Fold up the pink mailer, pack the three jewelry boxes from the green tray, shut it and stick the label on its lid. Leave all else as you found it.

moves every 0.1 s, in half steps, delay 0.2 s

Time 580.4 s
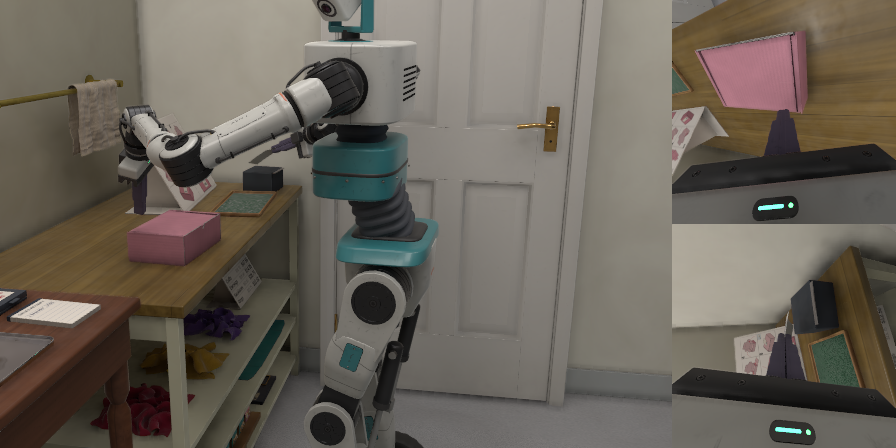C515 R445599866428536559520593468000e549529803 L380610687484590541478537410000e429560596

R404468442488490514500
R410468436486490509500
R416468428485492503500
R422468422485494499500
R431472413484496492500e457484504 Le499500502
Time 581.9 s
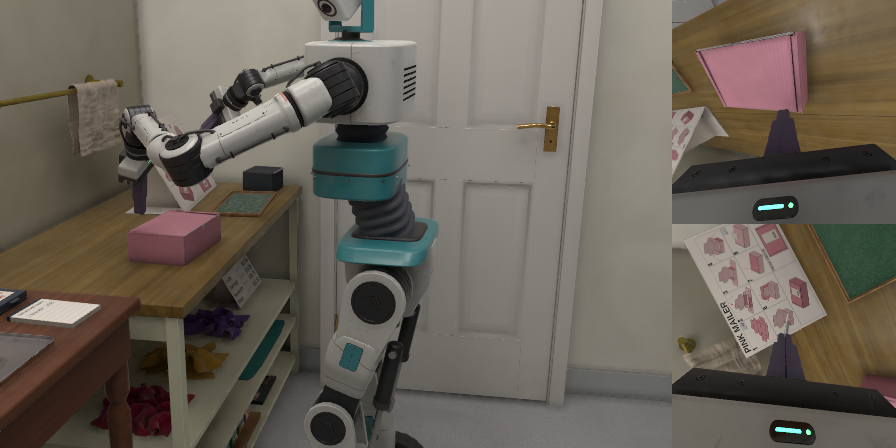C515 R395582794435568535538568438000e507518802 L380610687484590541478537410000e429560596

R504516386505500487500
R506518387507500490500e420488450
R508520388508498493500e420490441
R511522390511498497500e419498432
R511526390513498500500e419506423
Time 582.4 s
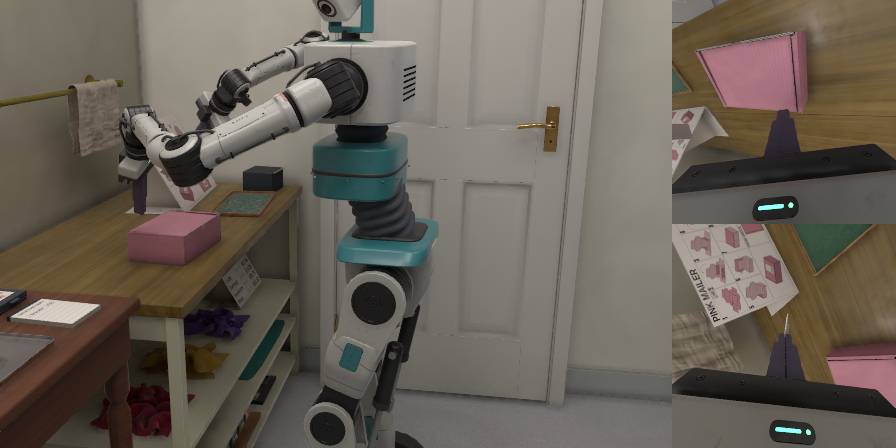C515 R396585762444574537547565440000e485514791 L380610687484590541478537410000e429560596

R510526392517496507500
R511528395519496510500
R511530395521496511500
R511532395523496512500e437538376
R513534396524494515500e450544369
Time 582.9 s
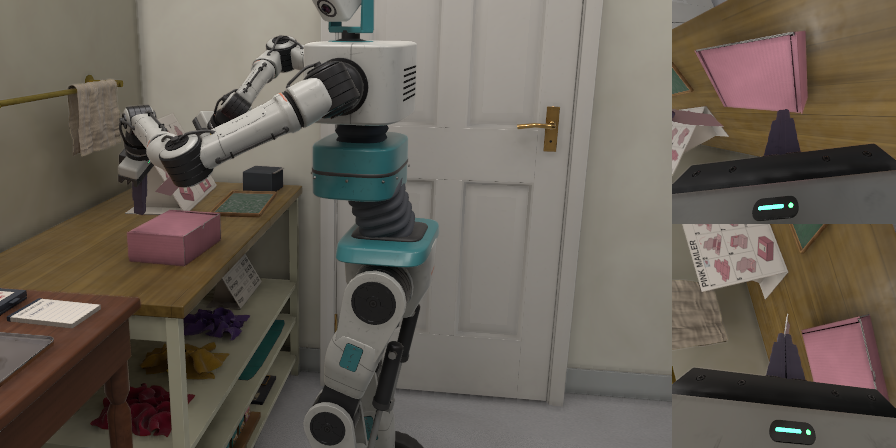C515 R399593732440565547545576453000e463517768 L380610687484590541478537410000e429560596

R513536403521494516500e465552375
R514544428516496513500
R516554457511496508500
R516558479508498506500
R514556491504498505500 L502502505
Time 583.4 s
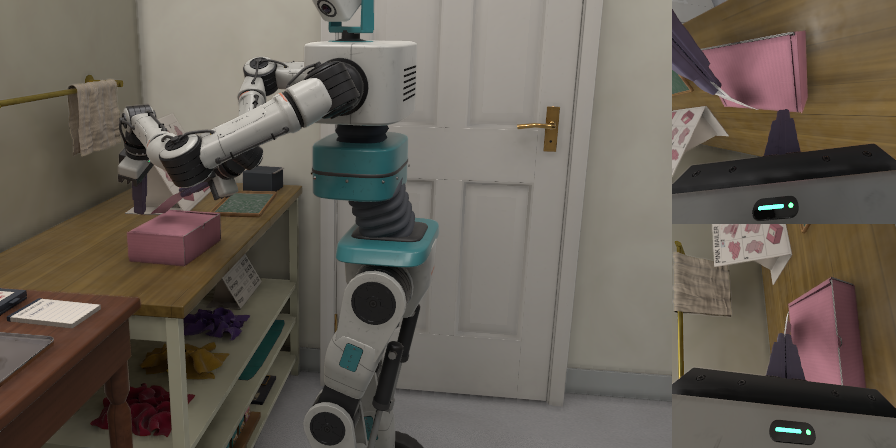C515 R403604708431547556536588470000e451530736 L380610687484590541478537410000e429560596

R514550496503498504500 L508504536
R513540498503500504500 L514506571
R507522499 L518508594
R502508501 L520512599498498499500
R500502500500500500500 L518526585
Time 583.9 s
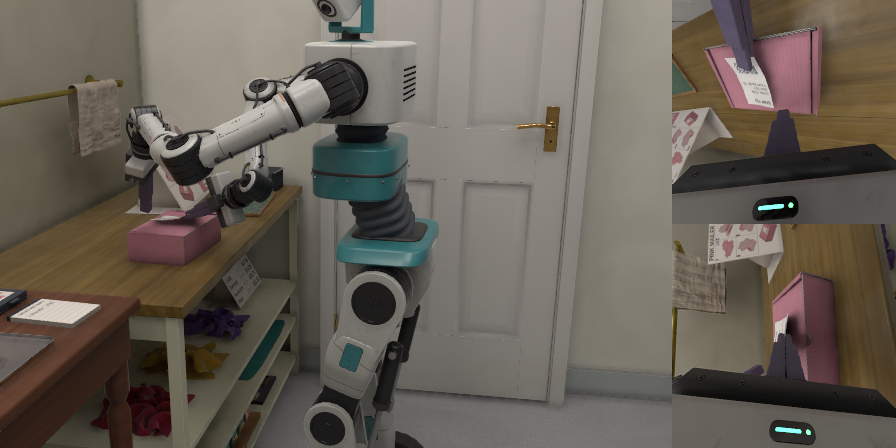C515 R406617706429541557532591475000e452543727 L382611698485590541478537410000e428561603

R500500500 L513538564
L507534533502500501500
L502526510
L498520499
L498514499
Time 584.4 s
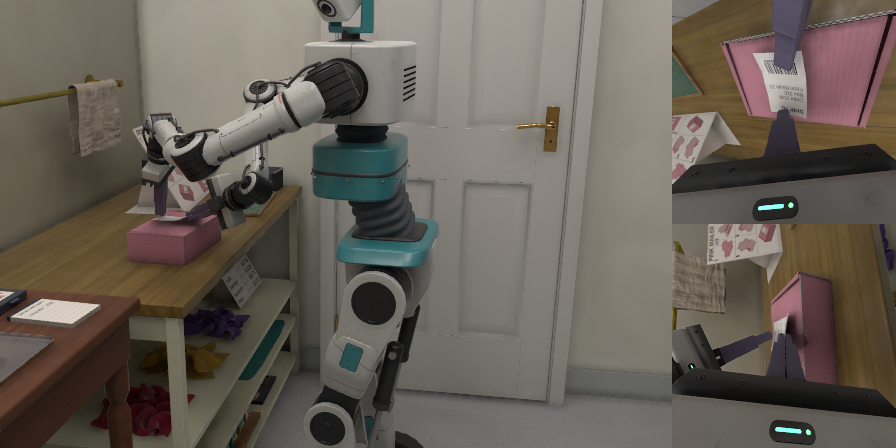C515 R406617706429541557532591475000e453544727 L385618715485590540479537409000e429563621

L500512500
hold
hold
hold
hold
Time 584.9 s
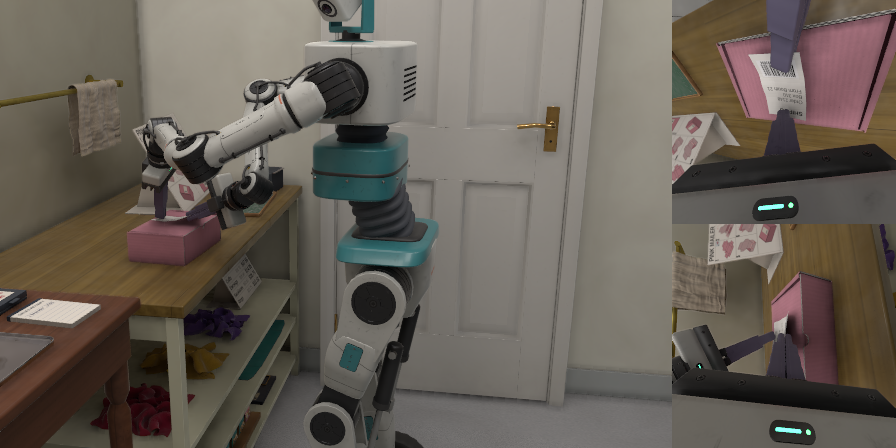C515 R406617706429541557532591475000e453544727 L385620715485590541479537410000e430564620

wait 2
R502500501500500500514
hold
R500502500
R500502500
L498506499
hold
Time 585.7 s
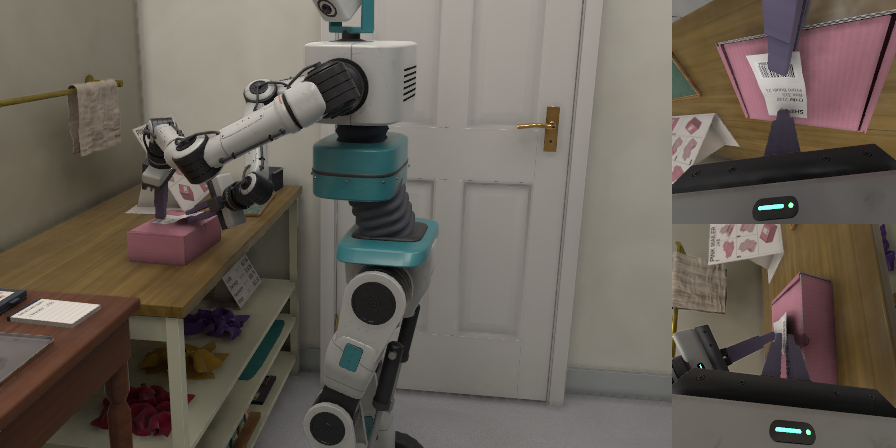C515 R406617706429540558532592475014e453544727 L386620715485590541479537410000e430564621

hold
hold
R510498503500494500500
R529496504500482500500e496478520
R539492512496478498516 L500498500
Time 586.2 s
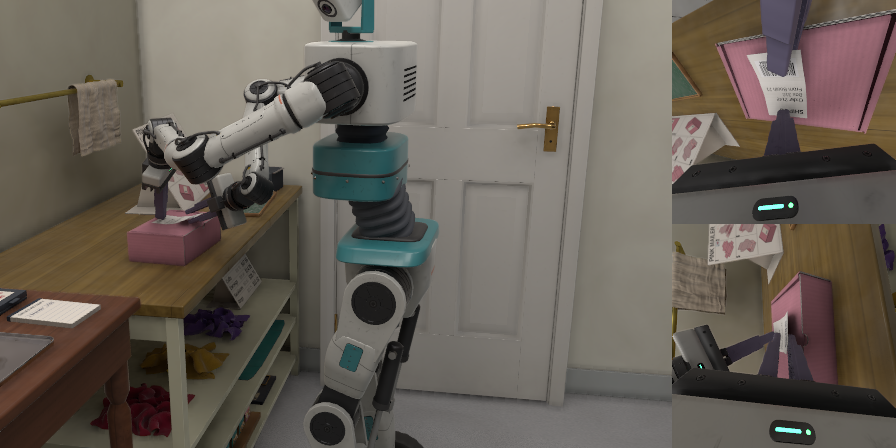C515 R407617706429541557532591475014e453544727 L386620715485590541479537410000e430564621

R537488524489482494500 L501482498
R527486539481490490500 L521476495e493492483
R514482550475500487500 L552484487
R507480556473508483500 L555502486
R503482558473508483500 L529516493
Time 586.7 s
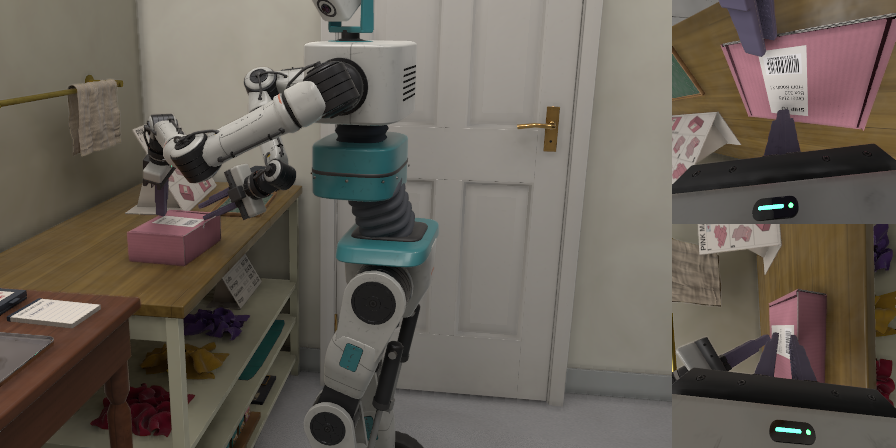C515 R415614711423548542539588473030e452536740 L387617714485590541479537410000e429563619

R503484558471508482500e545448603 L507522499
R503482558471508482500e555446600 L499518502
R504482556471508482500 L500502500
R506482557471508482500 L503482499
R503484554474508484500 L521476495
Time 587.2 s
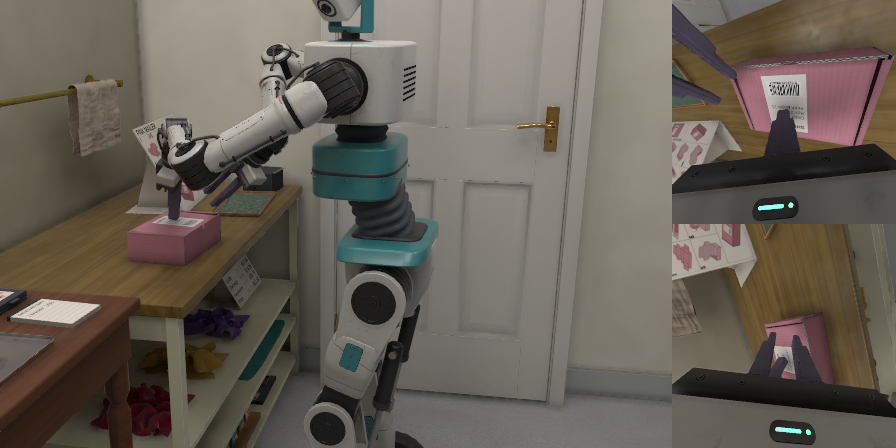C515 R416609727435569531550570448030e463521769 L395620713485590541479537410000e430566615

R502484547478506486500 L552486487
R502486542480506487500 L555502486
R503488538482506488500 L529516493
R501492528487504491500 L507520499
R500496513493502496500 L500518500
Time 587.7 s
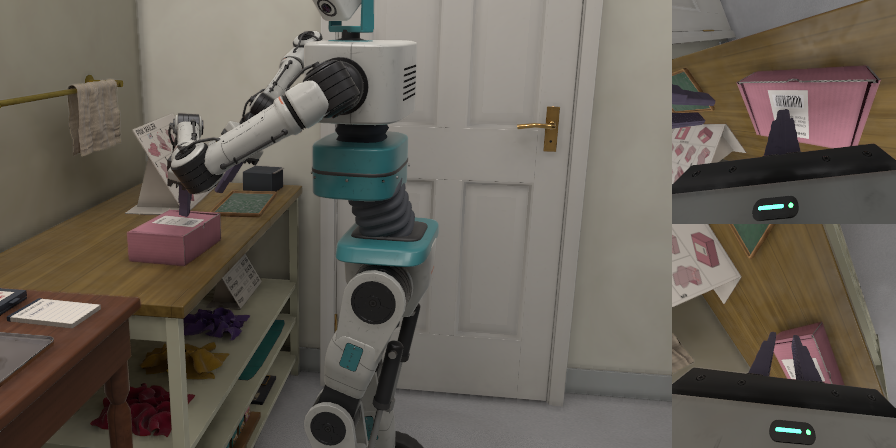C515 R418605741448584516554547430030e483514789 L403617710484590541479537410000e431567611

L499510502
L499504502
hold
hold
L501506498
